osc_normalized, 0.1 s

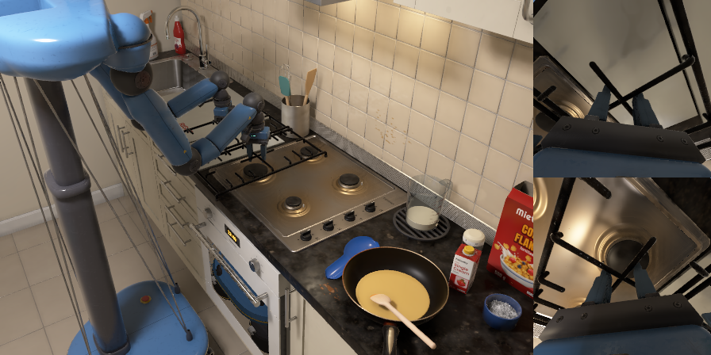R 524 -131 83, 3 0 -100, -70 71 -2, 39. L 528 115 84, 3 0 -100, 71 70 2, 39. Base. Camera -331 -1531 1066, 45 71 -55, 84 -55 -2

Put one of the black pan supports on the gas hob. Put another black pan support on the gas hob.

[0.000, 0.000, 0.000, 0.000, 0.000, 0.000, 0.45, 0.000, 0.000, 0.000, 0.000, 0.000, 0.000, 0.45, -0.002, -0.151, 0.001]
